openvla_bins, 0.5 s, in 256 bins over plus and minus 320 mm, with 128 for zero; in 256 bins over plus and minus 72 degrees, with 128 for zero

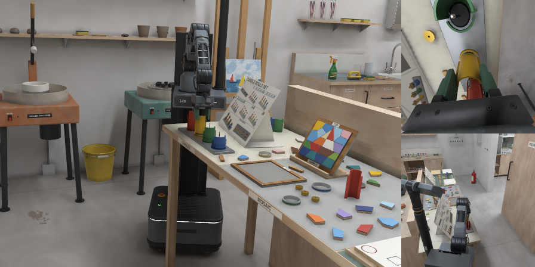R 6 -79 2058, -5 96 27, -91 7 -40, 43. Base. Camera 1426, 5 -96 -27

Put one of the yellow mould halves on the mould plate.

128 129 129 127 128 128 88 128 128 128
